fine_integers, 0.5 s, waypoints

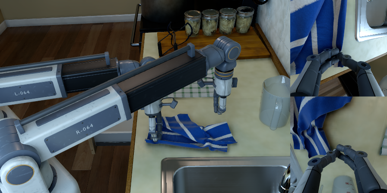R 692 -321 974, 0 0 -100, 71 71 -1, 0, tips 0 -5 145, 12 3 147, -12 3 146. L 462 -229 939, -27 -33 -91, -73 -54 41, 0, tips 0 4 143, 12 -7 146, -12 -5 145. Camera -27 -782 1693, 50 61 -61, 73 -67 -7
69239,-32106,97400,-12042,-28987,92,0,0,-455,14491,1151,306,14670,-1152,298,14590,46163,-22861,93918,24377,-11941,-1371,0,0,436,14304,1151,-710,14563,-1151,-545,14490

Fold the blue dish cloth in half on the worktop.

69240,-32097,97393,-12041,-28987,89,0,0,-455,14390,1152,200,14601,-1151,271,14590,46171,-22879,93881,24375,-11942,-1369,0,0,-396,13892,1152,163,14175,-1151,24,14261
